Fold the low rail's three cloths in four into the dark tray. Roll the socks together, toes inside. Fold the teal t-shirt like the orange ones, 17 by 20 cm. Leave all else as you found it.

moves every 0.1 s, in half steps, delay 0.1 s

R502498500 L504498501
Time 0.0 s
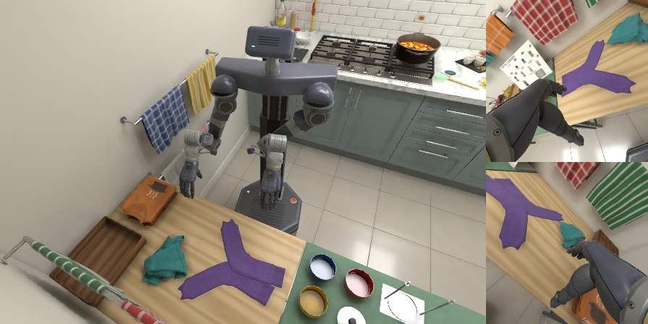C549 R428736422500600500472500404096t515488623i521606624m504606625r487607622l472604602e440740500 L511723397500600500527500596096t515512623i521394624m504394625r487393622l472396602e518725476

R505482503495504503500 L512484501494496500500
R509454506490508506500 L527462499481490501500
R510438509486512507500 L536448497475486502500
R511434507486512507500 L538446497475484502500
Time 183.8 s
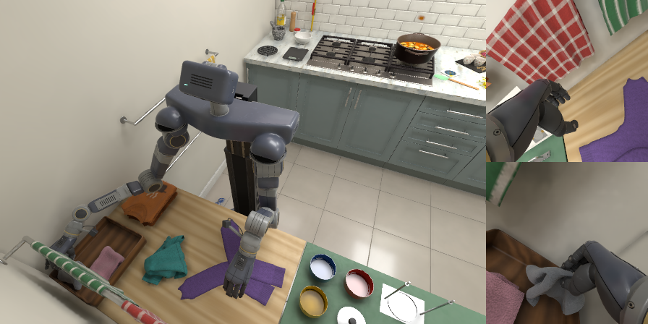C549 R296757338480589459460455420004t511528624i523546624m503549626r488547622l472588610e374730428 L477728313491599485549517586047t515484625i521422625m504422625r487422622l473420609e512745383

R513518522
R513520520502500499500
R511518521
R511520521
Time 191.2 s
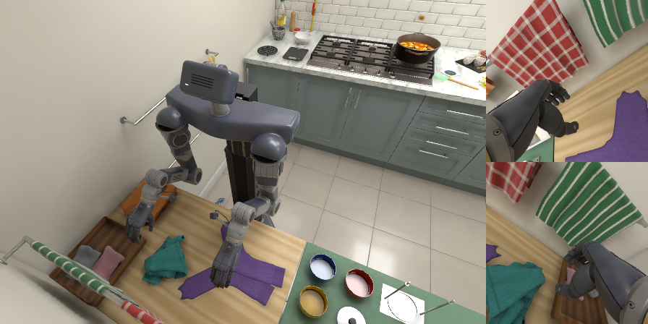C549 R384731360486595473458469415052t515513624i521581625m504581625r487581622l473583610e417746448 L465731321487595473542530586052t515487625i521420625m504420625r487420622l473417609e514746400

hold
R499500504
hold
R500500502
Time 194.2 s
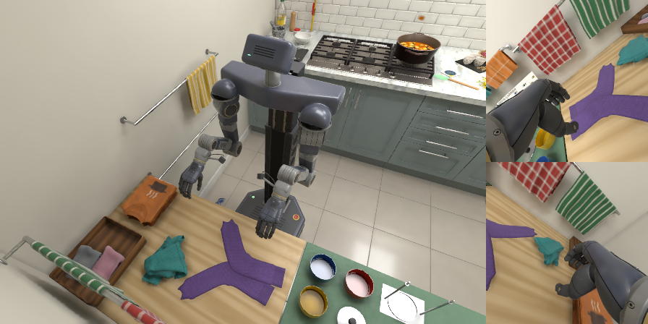C549 R427731411483595474449469420052t515513624i521581625m504581625r487581622l473583610e469746495 L504731363483595474551531580052t515487625i521420625m504420625r487420622l473417609e560746438

B501498446
B501498441
B501497436
B501497432
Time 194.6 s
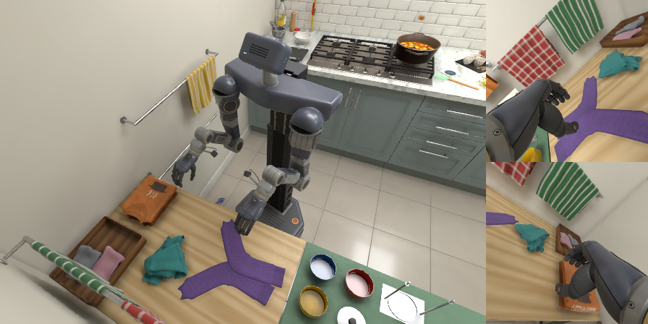C549 R416731429479595477436469429052t515513624i521581625m504581625r487581622l473583610e471746504 L483731368479595477563531571052t515487625i521420625m504420625r487420622l473417609e552746433

B501497429
B501498426
B501497423
B501497420
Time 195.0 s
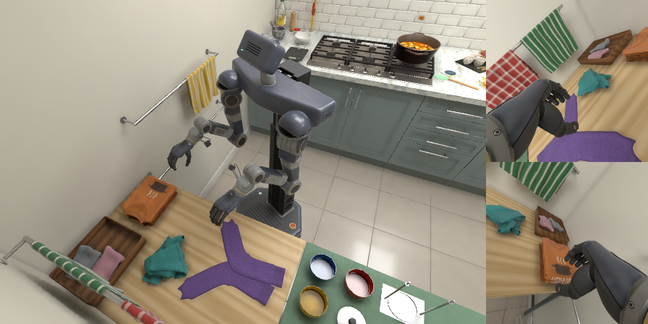C549 R406731454475595482422469445052t515513624i521581625m504581625r487581622l473583610e477746515 L458731381475595482577531555052t515487625i521420625m504420625r487420622l473417609e539746428

B501497419
B501497418
B501497418
B501497418
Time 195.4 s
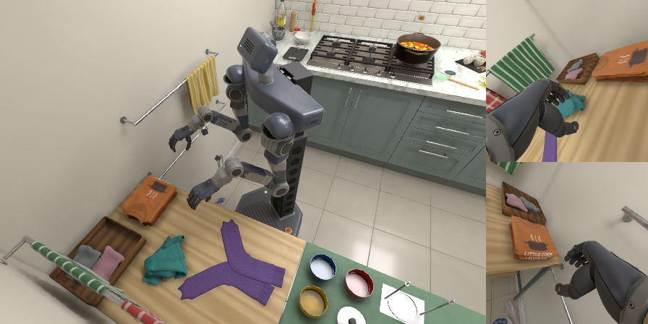C549 R402731485471595489411469466052t515513624i521581625m504581625r487581622l473583610e486746527 L434731400471595489589531534052t515487625i521420625m504420625r487420622l473417609e524746427

B501497419
B501497420
B501497422
B502497425
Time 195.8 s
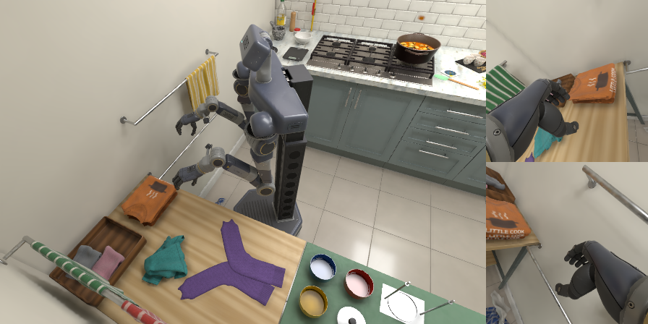C549 R405731516470595497405469490052t515513624i521581625m504581625r487581622l473583610e497746535 L415731426469595496594531511052t515487625i521420625m504420625r487420622l473417609e510746429

B502498428
B501498431
B500497435
B501497439
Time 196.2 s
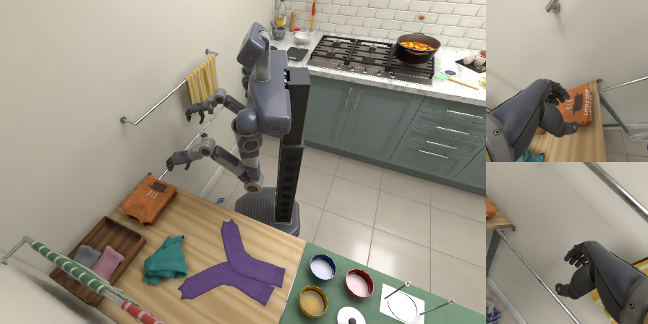C549 R415731542470595504405469511052t515513624i521581625m504581625r487581622l473583610e509746540 L404731452469595504594531489052t515487625i521420625m504420625r487420622l473417609e497746433

B501498444
B501499449
B501499455
B501499461
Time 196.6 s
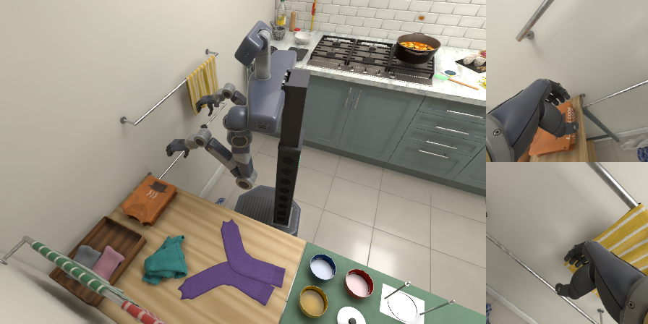C549 R426731561471595509409469528052t515513624i521581625m504581625r487581622l473583610e519746542 L400731474470595509591531472052t515487625i521420625m504420625r487420622l473417609e488746439

B500498467
B500499473
B500499480
B500499487
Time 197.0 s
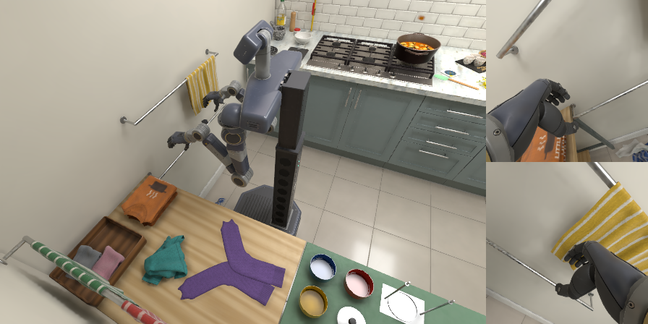C549 R435731570472595512412469537052t515513624i521581625m504581625r487581622l473583610e525746542 L400731487471595512588531463052t515487625i521420625m504420625r487420622l473417609e483746443

B500500493
hold
hold
hold
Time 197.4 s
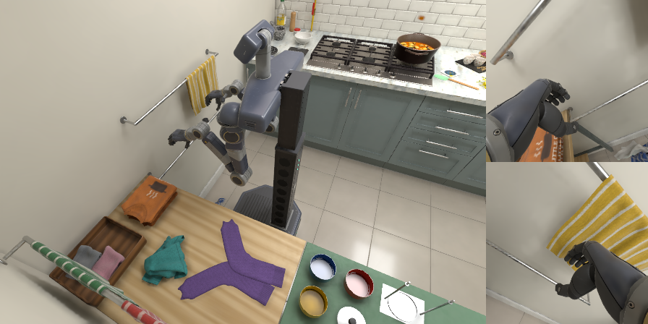C549 R437731573472595513414469540052t515513624i521581625m504581625r487581622l473583610e526746542 L400731491472595513586531461052t515487625i521420625m504420625r487420622l473417609e482746444

hold
hold
R502500499 L502500499
R502506499e500506500 L502506499e500506500
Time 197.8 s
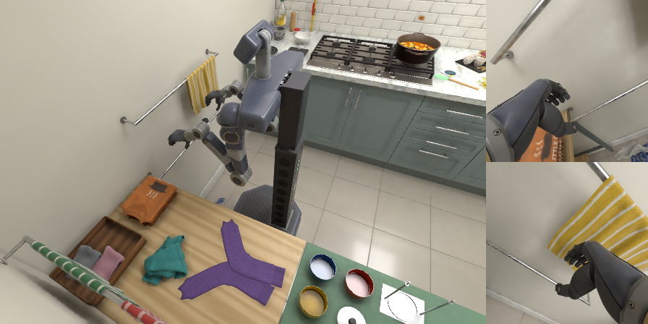C549 R437731573472595513413469540052t515513624i521581625m504581625r487581622l473583610e526746542 L400731490472595513586531461052t515487625i521420625m504420625r487420622l473417609e482746444

R502512499e500514502 L502512499e498514500
R502518500e497522503 L502518500e496522501
R500524500e497526503 L500524500e498526501
R500532498e500532502 L500532500e498532500
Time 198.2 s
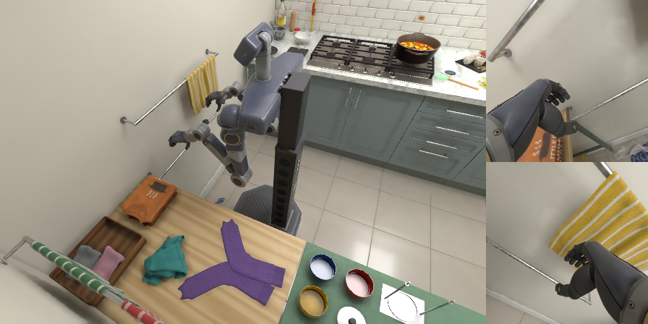C549 R437734573472595513414469540052t515513624i521581625m504581625r487581622l473583610e526749542 L400734490472595513587531461052t515487625i521420625m504420625r487420622l473417609e482749444

R502536500e500538500 L502536499e500538500
R502542500e501540496 L502542499e502540499
R502546499e506540491 L502546500e509540498
R502546499e506540491 L500546498e509538498
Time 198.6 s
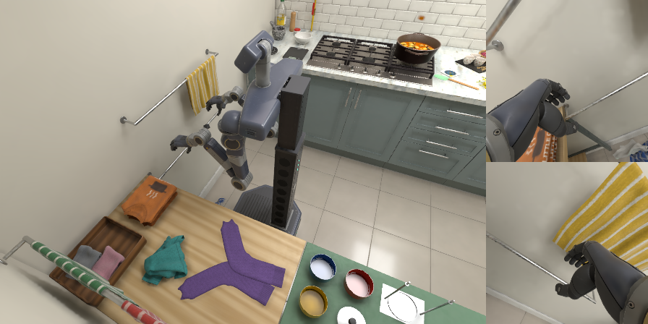C549 R437742573472595513413469540052t515513624i521581625m504581625r487581622l473583610e526757541 L400742490472595513586531461052t515487625i521420625m504420625r487420622l473417609e483757444

R502542500e503540495 L502542499e506540500
R502538499e500540500 L502538499e500540500
R502538499e497540503 L500536498e496540501
R502540500e500540500 L502540500e500540500
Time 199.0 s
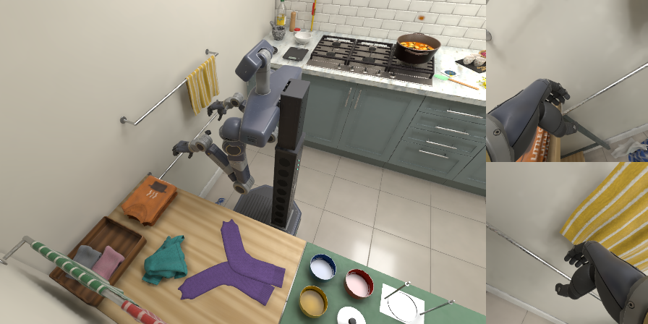C549 R437752572472595513413469540052t515513624i521581625m504581625r487581622l473583610e527766540 L400752490472595513587531461052t515487625i521420625m504420625r487420622l473417609e484766444

R502538500e500540502 L502540500e500540500
R500538498e500540502 L502538499e498540500
R500540498e500540500 L502540499e500540500
R502538499e500540502 L502538500e498540500
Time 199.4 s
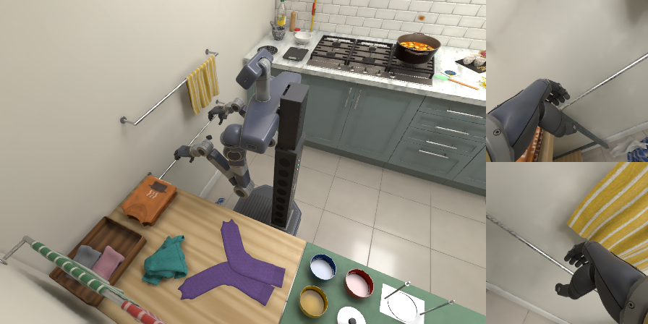C549 R437761573472595513413469540052t515513624i521581625m504581625r487581622l473583610e527775540 L400761490472595513587531461052t515487625i521420625m504420625r487420622l473417609e484775444

R502536499e497540503 L500536498e496540501
R502538500e500540500 L500538498e500540500
R502540500e500540500 L502540500e500540500
R502538499e500540502 L502538500e498540500
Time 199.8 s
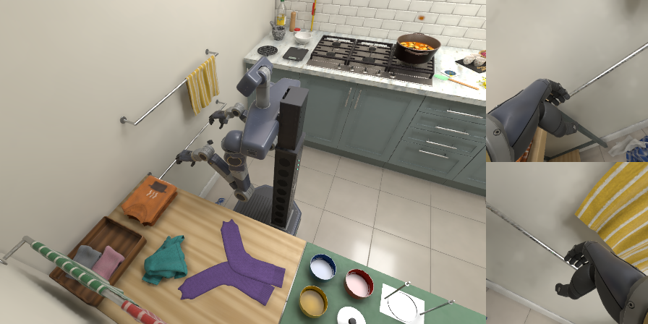C549 R437770573472595513413469540052t515513624i521581625m504581625r487581622l473583610e527784540 L400770490472595513586531461052t515487625i521420625m504420625r487420622l473417609e484783444

R500536498e497540503 L500536498e496540501
R500540500e500540500 L502540499e502540500
R502542500e500540498 L502540500e502540500
R502538499e500540500 L502538500e498540500
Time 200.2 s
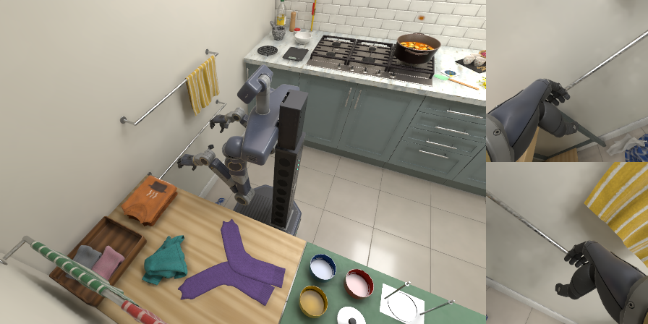C549 R437779573472595513413469540052t515513624i521581625m504581625r487581622l473583610e527793540 L400779490472595513586531461052t515487625i521420625m504420625r487420622l473417609e484792444

R502536499e498540501 L500538498e498540500
R502536500e497540503 L502538499e498540500
R500540500e500540500 L502540499e500540500
R500540498e500540500 L500538500e500540500
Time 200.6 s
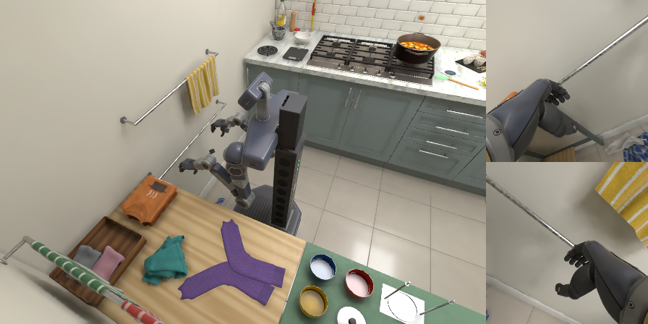C549 R437788573472595513413469540052t515513624i521581625m504581625r487581622l473583610e527802540 L400788490472595513587531461052t515487625i521420625m504420625r487420622l473417609e484801444

R502538499e500540502 L500538500e498540501
R502538500e500540500 L502540500e500540500
R502538500e500540502 L502538499e498540500
R500540498e500540500 L502538499e498540500
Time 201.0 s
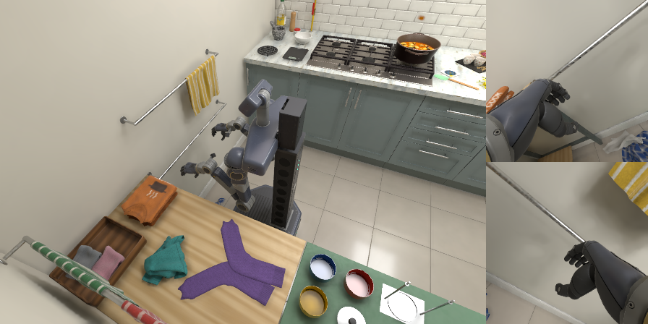C549 R437797573472595513414469540052t515513624i521581625m504581625r487581622l473583610e527810540 L400797490472595513587531461052t515487625i521420625m504420625r487420622l473417609e484810444

R500540498e500540500 L500540500e500540500
R502540500e500540500 L500540500e500540500
R502538500e500540500 L500538498e500540500
R500538498e500540502 L502536499e498540500
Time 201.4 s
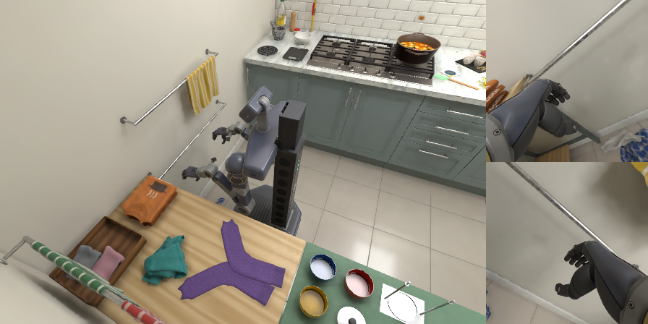C549 R437806573472595513413469540052t515513624i521581625m504581625r487581622l473583610e527819540 L400806490472595513587531461052t515487625i521420625m504420625r487420622l473417609e484819444

R502538499e500540500 L502538500e500540500
R502540500e500540500 L502540500e500540500
R500538500e500540502 L500540498e498540501
R500538500e498540501 L500538500e498540501
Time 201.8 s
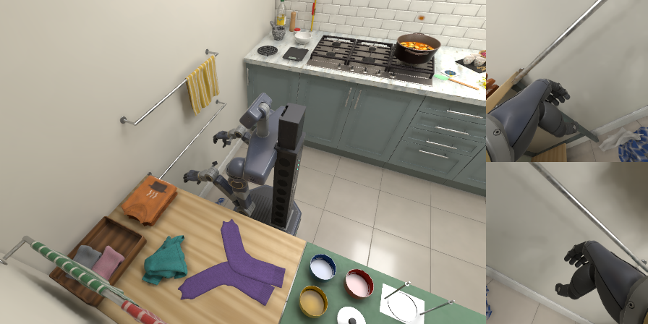C549 R437815573472595513414469540052t515513624i521581625m504581625r487581622l473583610e527828540 L400815490472595513587531461052t515487625i521420625m504420625r487420622l473417609e484828444

R502536499e500540502 L500536500e498540501
R502538499e500540500 L502538499e500540500
R500538500e497540503 L502536499e498540500
R500532500e494540509 L502532500e491540502
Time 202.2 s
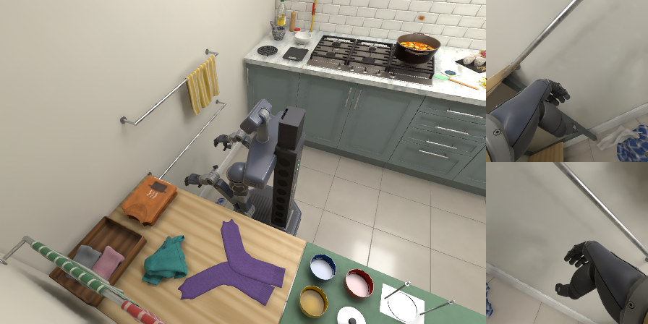C549 R437824572472595513413469540052t515513624i521581625m504581625r487581622l473583610e527837540 L400824490472595513587531461052t515487625i521420625m504420625r487420622l473417609e484837444

R502526500e490538514 L500526500e485538502
R502520499e494528509 L500520500e491528502
R500512500e499516504 L502512500e498516500
R500506498e500506500 L502506499e502506500
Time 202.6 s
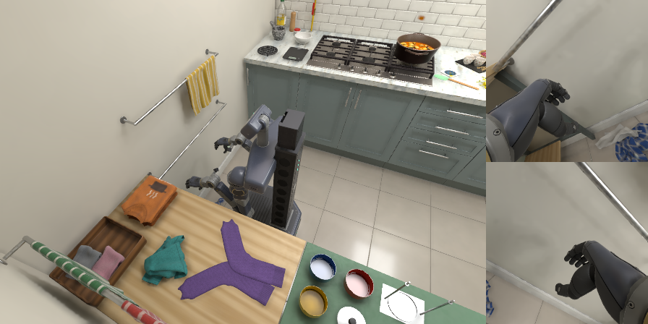C549 R437830573472595513413470540052t515513624i521581625m504581625r487581622l473583610e526845542 L400830490472595513587531461052t515487625i521420625m504420625r487420622l473417609e482845444

hold
hold
hold
R500502500 L500504500
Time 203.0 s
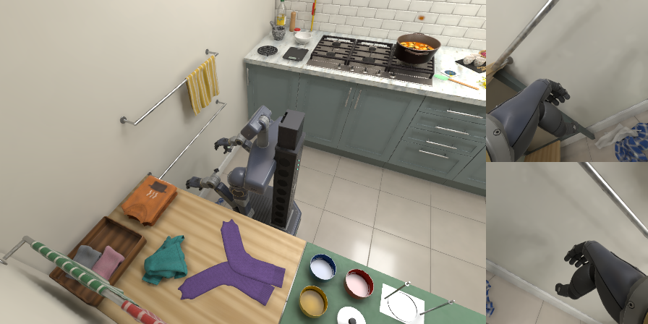C549 R437831572472595513413469540052t515513624i521581625m504581625r487581622l473583610e526846542 L400831490472595513586531461052t515487625i521420625m504420625r487420622l473417609e482846444

R500512500e500510498 L500512500e500510500
R502524500e500524500 L502522500e498524500
R502534500e500536502 L502534499e498536500
R502542500e501540496 L500542498e504540499
